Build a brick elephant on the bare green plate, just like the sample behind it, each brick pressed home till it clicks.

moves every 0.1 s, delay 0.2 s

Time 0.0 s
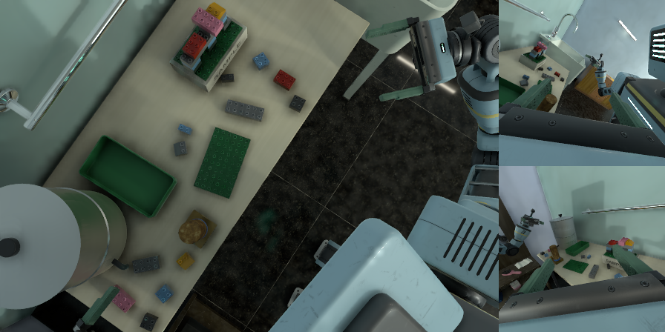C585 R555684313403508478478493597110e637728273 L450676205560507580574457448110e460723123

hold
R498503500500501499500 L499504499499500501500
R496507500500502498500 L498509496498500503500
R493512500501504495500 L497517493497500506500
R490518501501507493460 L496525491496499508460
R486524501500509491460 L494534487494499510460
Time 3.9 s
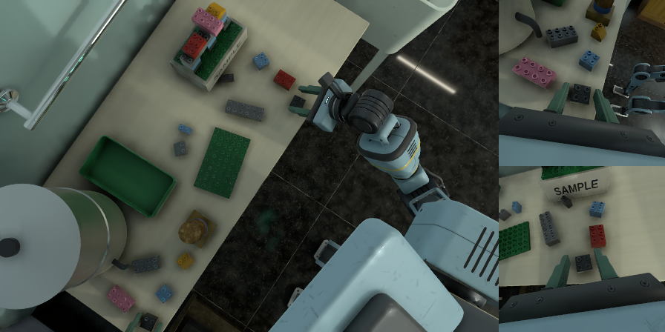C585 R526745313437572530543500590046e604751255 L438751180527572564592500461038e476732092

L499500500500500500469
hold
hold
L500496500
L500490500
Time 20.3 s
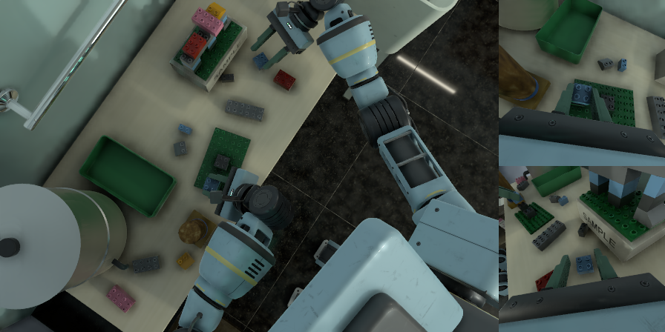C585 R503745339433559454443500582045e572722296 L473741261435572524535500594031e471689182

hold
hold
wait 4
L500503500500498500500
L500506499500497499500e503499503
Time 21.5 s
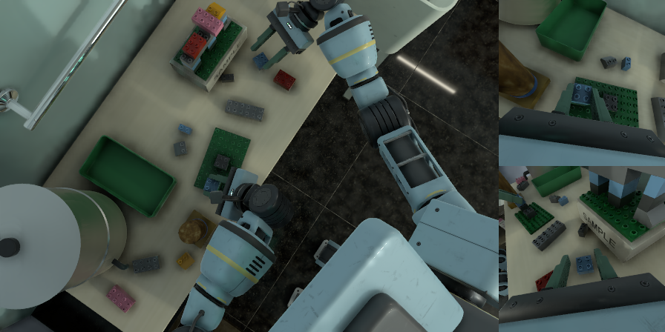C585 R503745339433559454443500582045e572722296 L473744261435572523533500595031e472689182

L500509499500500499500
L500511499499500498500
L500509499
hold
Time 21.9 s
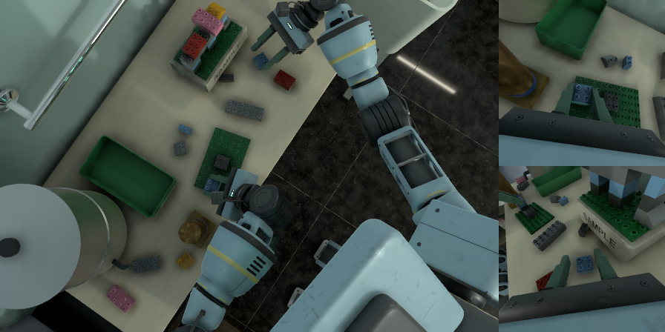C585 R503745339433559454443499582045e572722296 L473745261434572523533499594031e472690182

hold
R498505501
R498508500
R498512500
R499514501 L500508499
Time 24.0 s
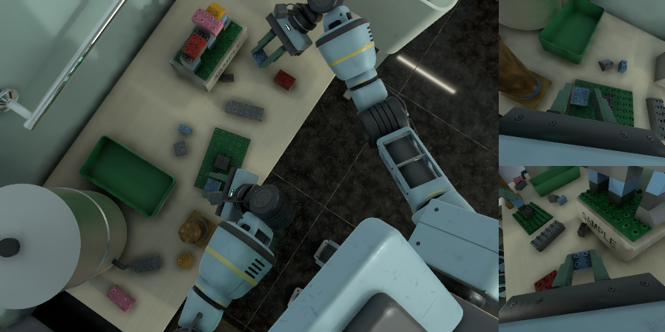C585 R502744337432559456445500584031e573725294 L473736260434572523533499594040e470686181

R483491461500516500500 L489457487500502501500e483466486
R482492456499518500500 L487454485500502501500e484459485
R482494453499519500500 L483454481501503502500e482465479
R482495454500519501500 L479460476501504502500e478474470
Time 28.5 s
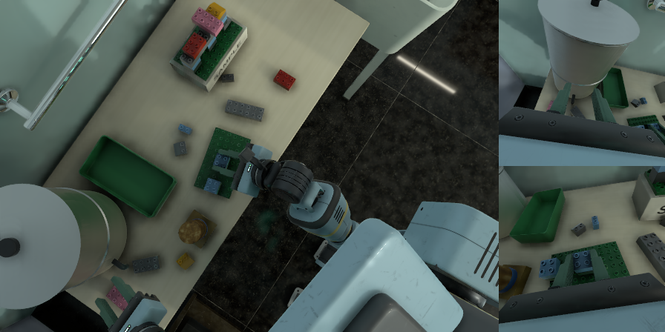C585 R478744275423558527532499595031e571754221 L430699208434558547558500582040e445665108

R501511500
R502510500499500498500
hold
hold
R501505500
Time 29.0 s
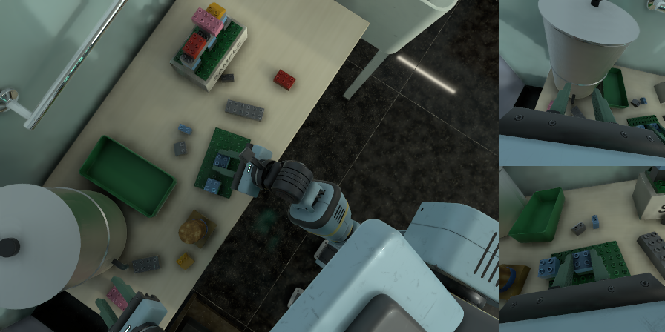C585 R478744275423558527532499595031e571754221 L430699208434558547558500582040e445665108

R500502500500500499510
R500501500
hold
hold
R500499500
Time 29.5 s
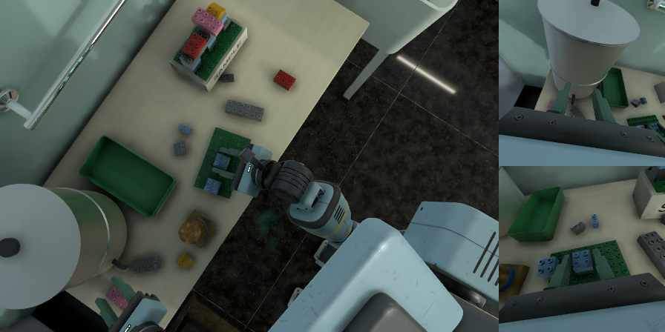C585 R478745275424559527532499595041e571754221 L430699208434558547558500582040e445665108

R500495500
R500491500
R500485500
R500481500
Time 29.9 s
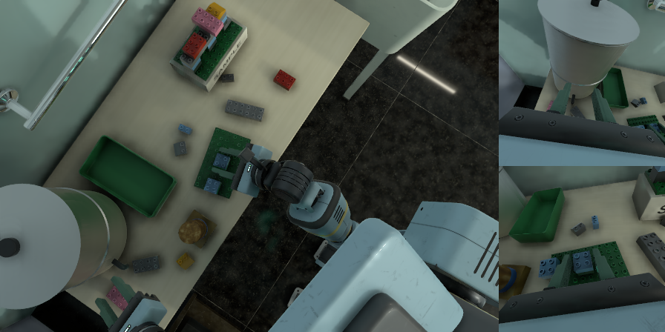C585 R478742275424559527532499595041e570753221 L430699208434558547558500582040e445665108

R500484500e492498507
R500489500
R500495500
hold
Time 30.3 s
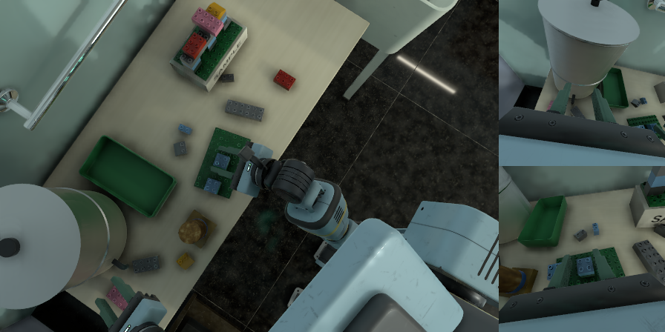C585 R478736275424559527532499595041e566752223 L430699208434558547558500582040e445665108

hold
Re503501504
R500500500e506503511
Re507503512
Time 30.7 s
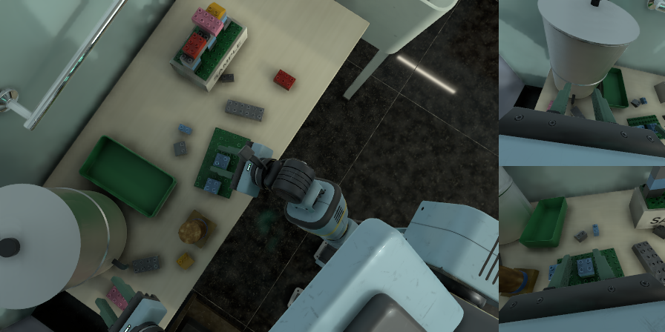C585 R478736275424559527532499595041e566752224 L430699208434558547558500582040e445665108

hold
hold
R500500500
hold
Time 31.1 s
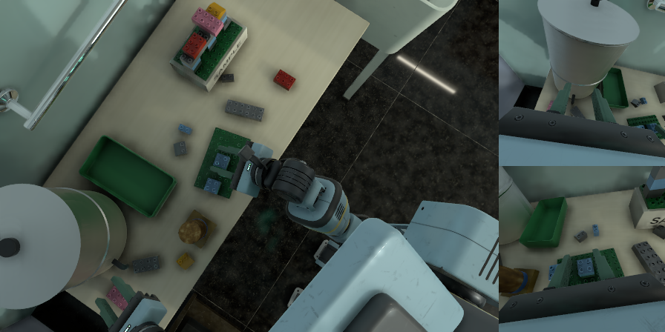C585 R478736275424559527532499595041e568753227 L430699208434558547558500582040e445665108

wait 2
B500498500
B500495499
B501491499
B501487499
B501483499
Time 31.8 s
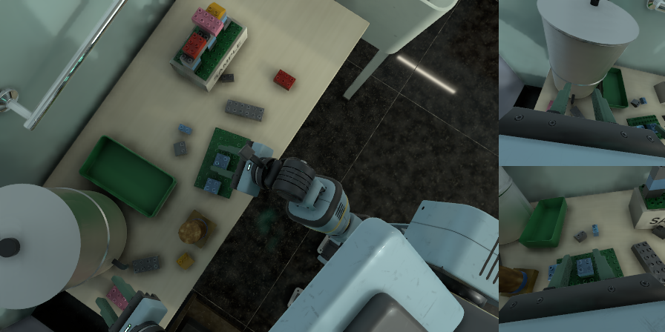C585 R479736276424559527533499595041e569753229 L430699209434558547558500582040e446665110

B501480498
B501477497
B501475497
B501472497
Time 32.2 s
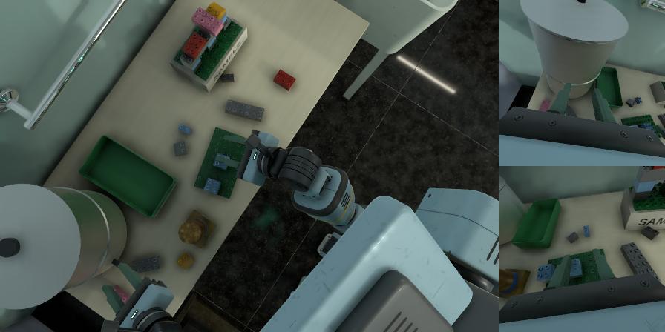C585 R483736284424559527533499594041e573753236 L434699217434558547558500581040e449665118

B501469497
B502467497
B502465497
B502464496
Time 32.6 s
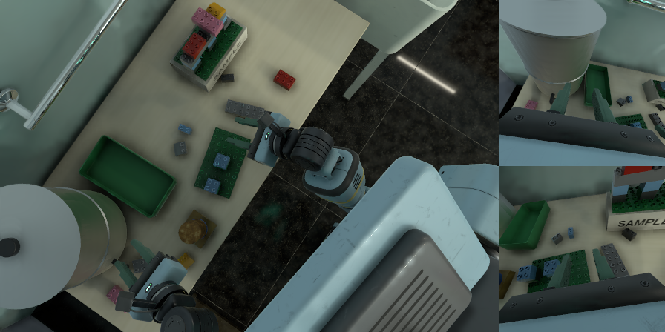C585 R491736297424559528534499594041e579753248 L441699231435558548559500581040e455665131

B502462496
B502462496
B502461496
B502461496
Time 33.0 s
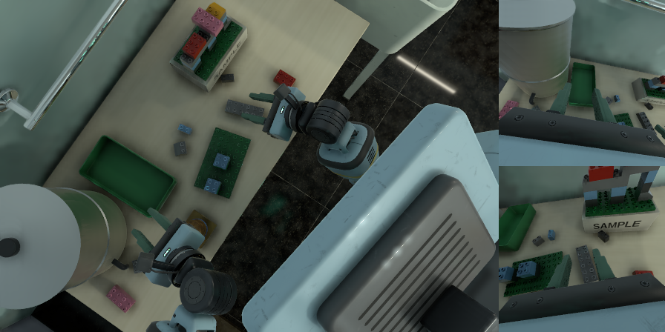C585 R500736313425559529535499594041e588753262 L449699247435558549560500580040e462665147

B502461496
B502461496
B502462496
B502463497
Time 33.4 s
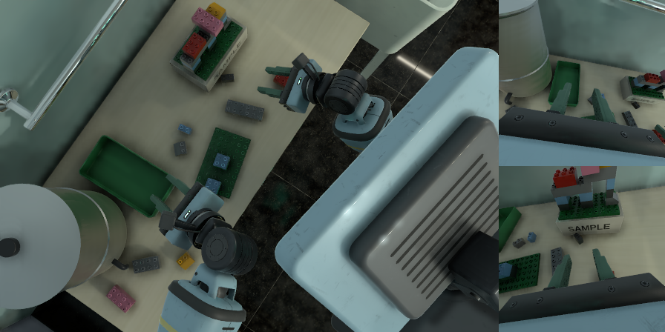C585 R508736327425559529536499593041e596753277 L457699262436558550561500579040e469665163

B501465497
B501466497
B501469497
B502471497
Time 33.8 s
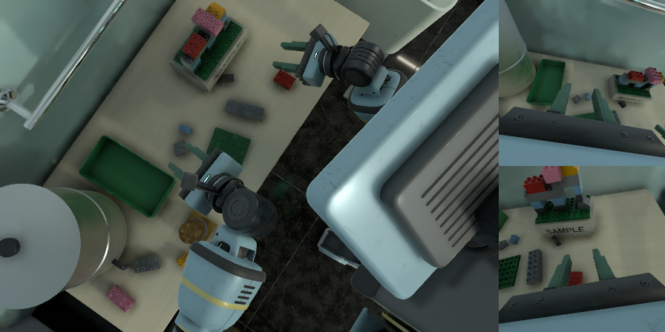C585 R517736341425559530537499593041e605753290 L465699277436558550562500579040e476665178

B502474497
B501477497
B501479498
B501483499
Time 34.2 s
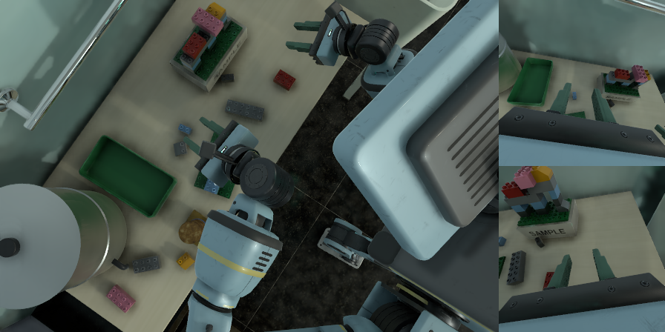C585 R524736353425559531538499593041e611753300 L472699289437558551562500578040e482665189

B501486499
B500490499
B500493499
hold
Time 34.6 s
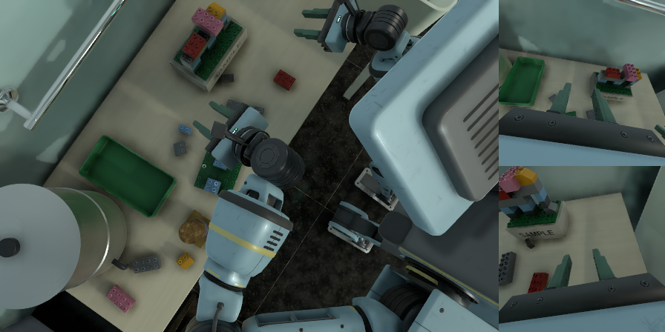C585 R528736359426559531538499592041e615753306 L475699295437558551563500578040e485665195

hold
hold
hold
hold
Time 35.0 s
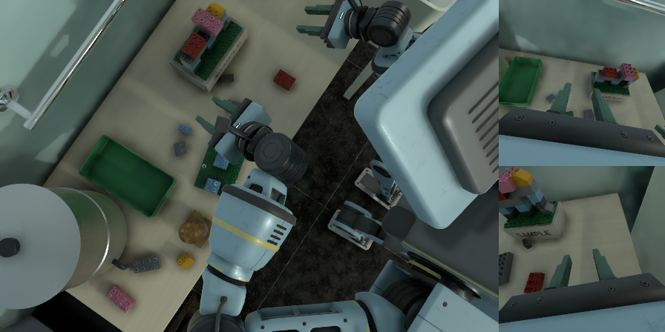C585 R529736360426559531538499592041e615753306 L476699296437558551563500578040e485665196

L498503499500498499500
L495507498499496499500
L493511497498493498500
L491515495498491497506
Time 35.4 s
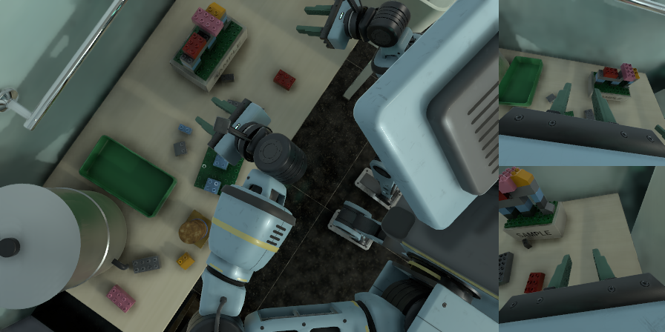C585 R529736360426559531538499592041e615753306 L476699296436559550561499579040e485665196

L488520494498489496500
L485523493497486496500
L484525492497484495500
L484526492497484494500e500507514
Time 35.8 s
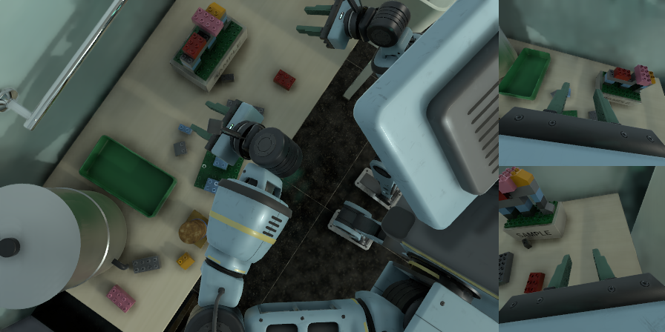C585 R529736360426559531538499592041e615753306 L471707294433563538549499587046e484668200

L484527491498484494500e500508512
L484526492499484494500e500510512
L484528491498483494500
L484527492499483494500
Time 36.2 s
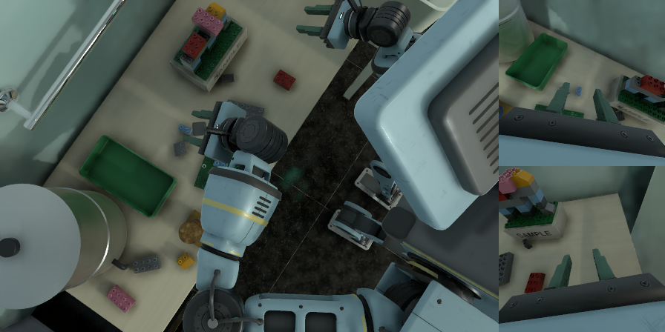C585 R529736360426559531538499592041e615753306 L464718290432570519527500596046e484673205

L485529492499483494500
L486531492500484494500
L487530493500486494500
L488527494500488495500
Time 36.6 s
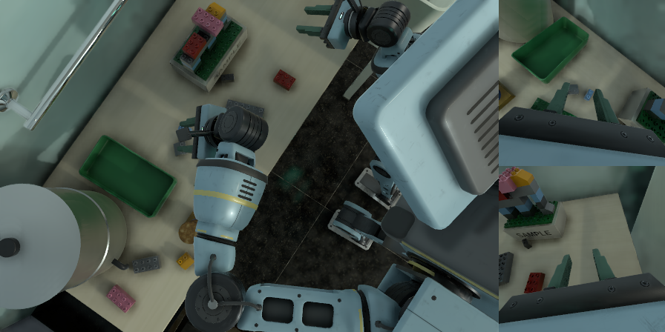C585 R529736360426559531538499592041e615753306 L457730287436577501502500600046e485679210

L491523495500490496500
L494519496501492497500e502508505
L496514498501495498500e501503504
L497509499
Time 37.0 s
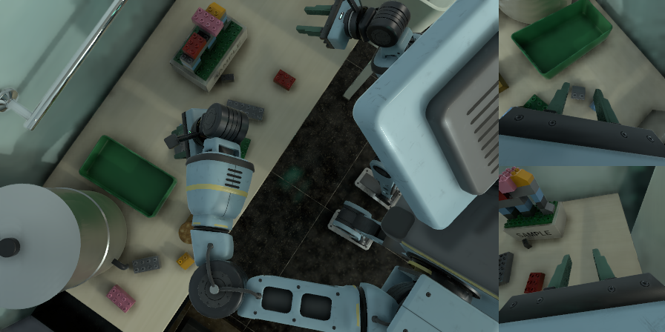C585 R529736360426559531538499592041e615753306 L453742284442581491484500599046e485684213

L499505499500499500500
hold
hold
L500500500
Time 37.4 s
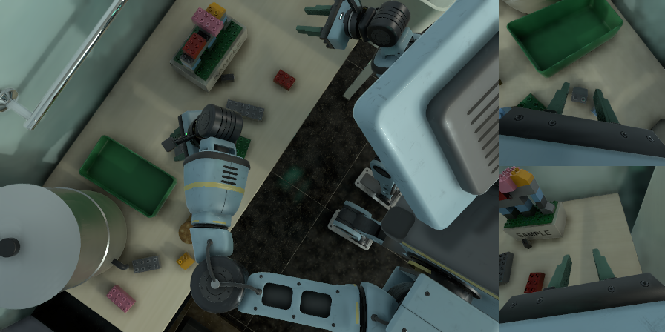C585 R529736360426559531538499592041e615753306 L452745284444582489481500598046e486685214

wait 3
L500504501
L500508501499501500500
L500511501
L500512500
L500511500
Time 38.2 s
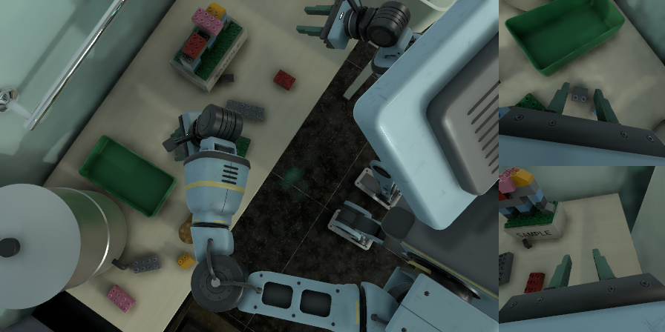C585 R529736360426559531538499592041e615753306 L452747284443582489481501598046e486686215

L500508500
hold
hold
L500500500500500500460
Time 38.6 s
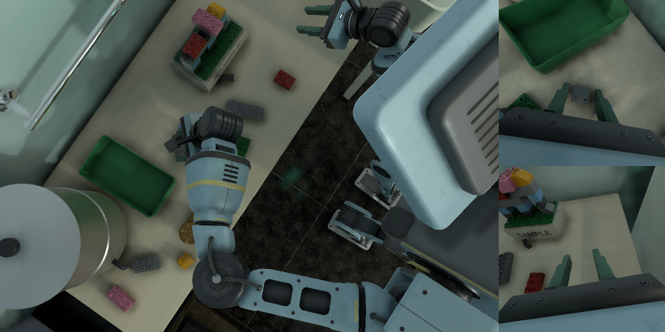C585 R529736360426559531538499592041e615753306 L452751284443582489481501598046e486688215

L500500500500500500460
L500500500500500500460
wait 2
L500500500500500500461
hold
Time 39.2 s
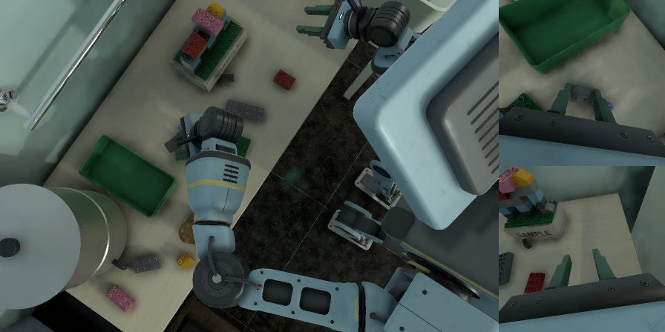C585 R529736360426559531538499592041e615753306 L452751284443582489481501598031e486688215

hold
L500499500
L500494500
L500487500
L501480500500501500500
L502475501500504500500
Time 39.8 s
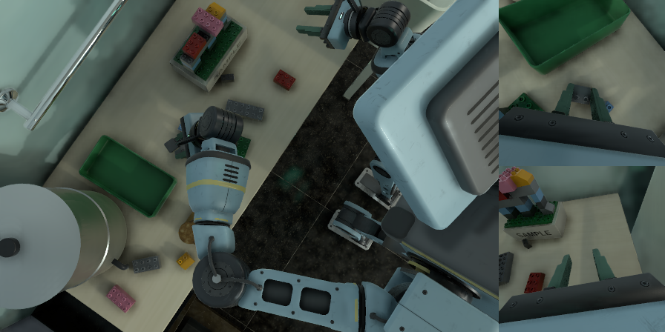C585 R529736360426559531538499592041e615753306 L452749284443582489482501598031e486687215

L504479502500509500500
L506485502500515500500
L509490503500518500500
L509492504500519500500
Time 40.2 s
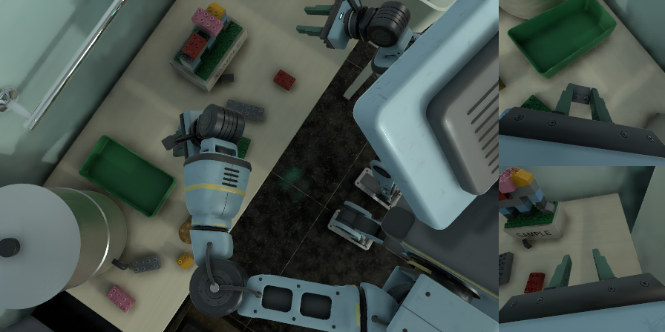C585 R529736360426559531538499592041e615753306 L453741284443582494491501600031e485682210

L509495504500519500500e499493484
L509496504500519500500e499493483
L510497504500520500500e500496483
L510497504500520500500e500497483
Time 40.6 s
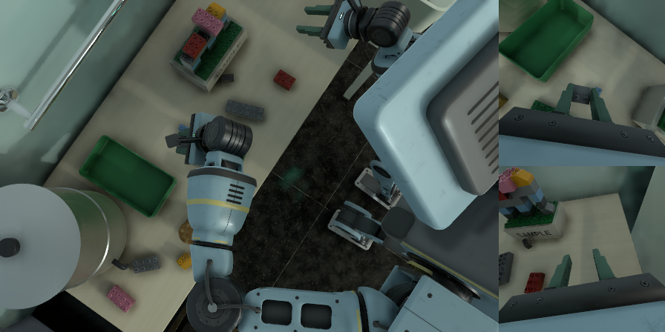C585 R529736360426559531538499592041e615753306 L458737286444582513523501597031e484680203

L510497504500520500500e500495484
L510498503500519500500
L510497503500519500500
L511497504500519500500
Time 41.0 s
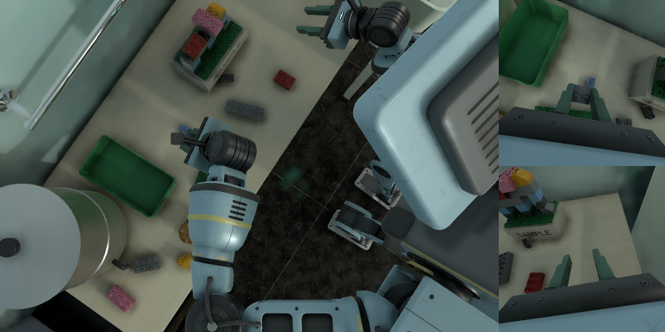C585 R529736360426559531538499592041e615753306 L462736288450581529550501586031e485678196

L511497504500520500500
L511497503500520500500
L511498502500520499500
L512498503500519499500e502495489
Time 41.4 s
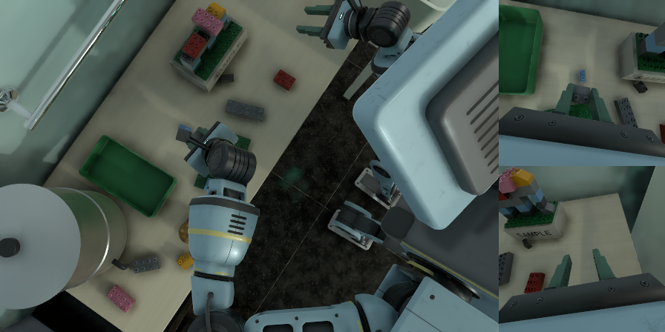C585 R529736360426559531538499592041e615753306 L466735289458582540571501571031e485677190

L512497503500519500500e502494490
L512497502500520500500e501493492
L512499502500520500500
L511498502500519500500
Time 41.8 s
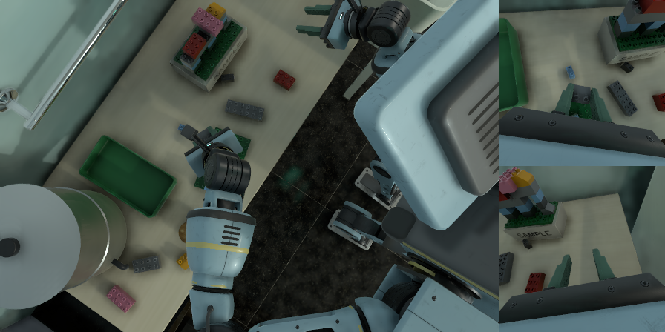C585 R529736360426559531538499592041e615753306 L472734290474582552590501544031e486675186

L511496502500519500500
L512498501500520500500
L512501502500520500500
L512505501500520500500
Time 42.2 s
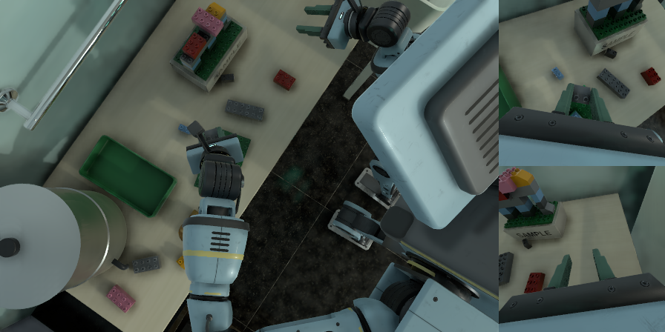C585 R529736360426559531538499592041e615754307 L477733291490582557599501516031e487674184

L512510501500520500500
L512515501500519500500
L511518501500517500500e499506507
L510519500500515500500e500509505
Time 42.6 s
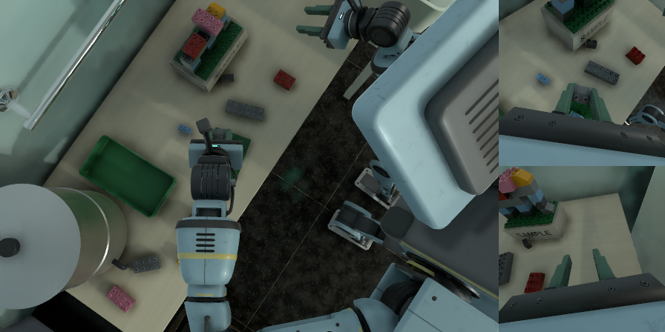C585 R529736360426559531538499592041e615754307 L481736292505582558600501491031e486677185

L507517500500512500500e500509505
L506515500500509500500
L504511500500506500500
L502508500500504500500
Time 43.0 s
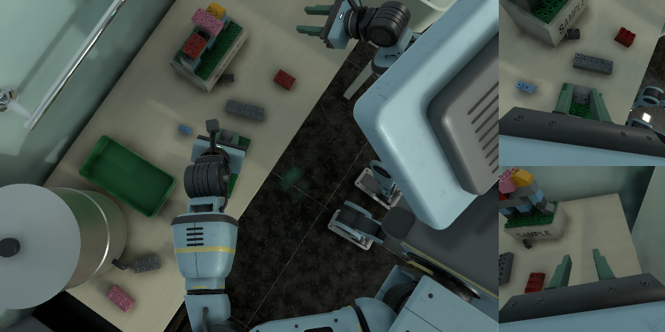C585 R529736360426559531538499592041e615753306 L485743292516581556596500471031e486680187

L500505500
L500503500
hold
hold
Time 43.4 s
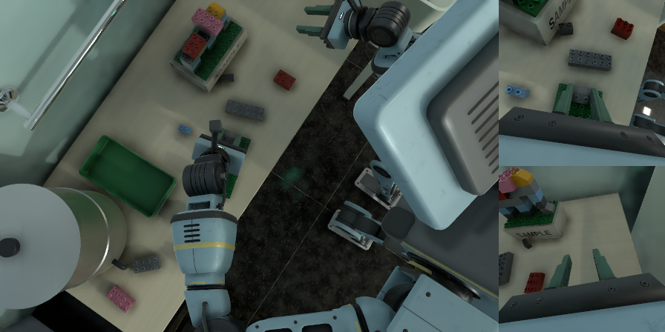C585 R529736360426559531538499592041e615753306 L486746292519581555594500466031e486682188

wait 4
L500502500499501500500
L501505500499501499500
L501505500499500499500
L500504500
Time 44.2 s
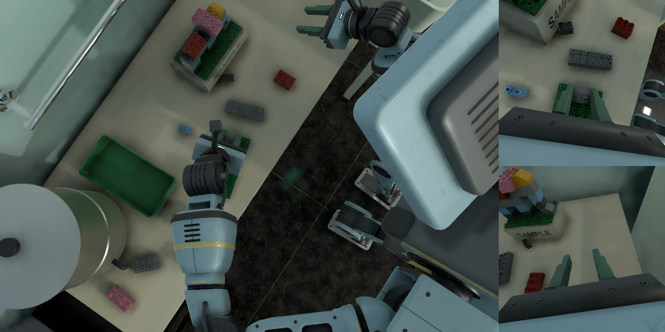C585 R529736360426559531538499592041e615753306 L486748292520582554594500466031e486682188

L500505499
L500507499
L500508499499500501500
L500509499
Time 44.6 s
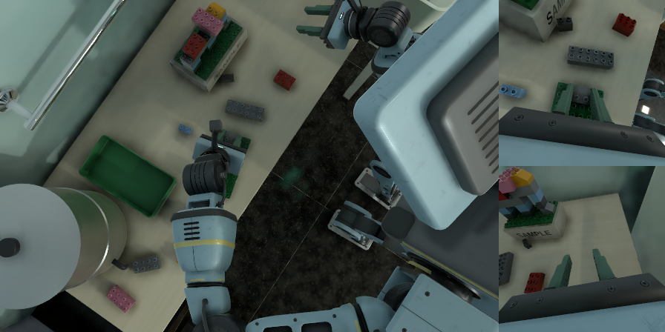C585 R529736360426559531538499592041e615753306 L486749292520582554594499466031e486683189

L500508499
hold
L500507499498500500500
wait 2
L500504499499500500500
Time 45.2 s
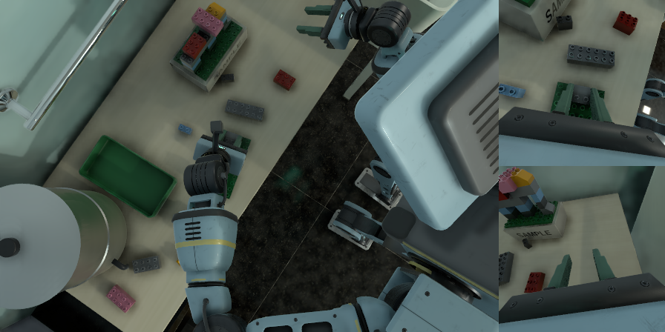C585 R529736360426559531538499592041e615753306 L486750292520582554594500466031e486684189

L500501499499500499510
L500500500
L500500501500500500500
L500499500
L500499499
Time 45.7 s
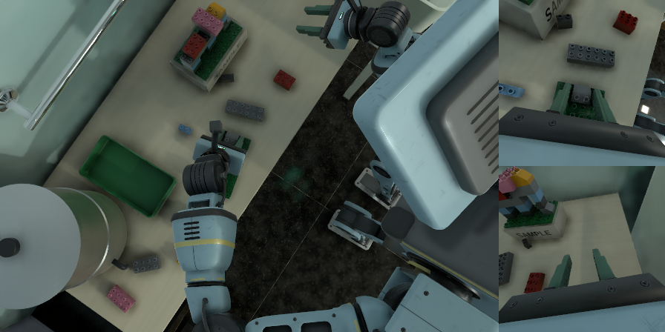C585 R529736360426559531538499592041e615753306 L486750292520582554594499466041e486684189

L500495500
L500490501
L501484503501500500500
L504481507502499499540
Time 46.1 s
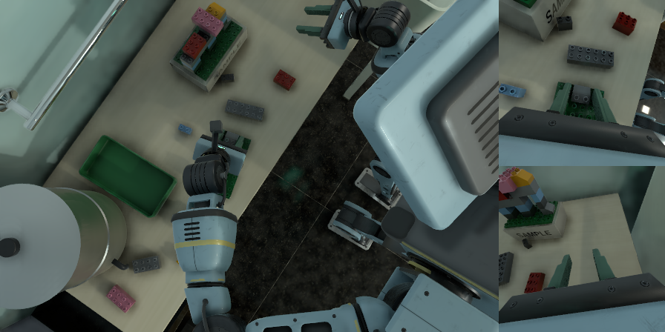C585 R529736360426559531538499592041e615753306 L486748292520582554594499466041e486683188

L508484517504497498540
L513490527506496498540e497497516
L515498531507496498540e498503517
L513502529507496498534e499507517
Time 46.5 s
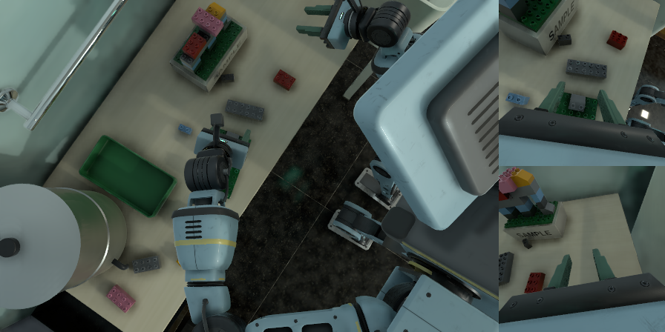C585 R529736360426559531538499592041e615753306 L490741299520578559595499469076e485681191

L510505522506496498500
L507507516504497499500
L504507510
L502506505501500500500
